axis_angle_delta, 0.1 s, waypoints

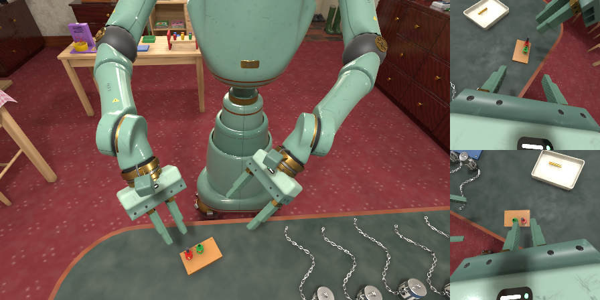R 661 -182 90, 44 37 -82, 64 -77 0, 22. L 608 -45 90, 34 -63 -70, -87 -49 1, 74. Camera 884 -86 527, -72 1 -69, 1 100 1

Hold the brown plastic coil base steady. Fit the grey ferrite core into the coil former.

right position: 0.0 0.0 0.0
left position: 0.0 0.0 0.1; rotation: -0.68 -0.37 -0.64 0.8
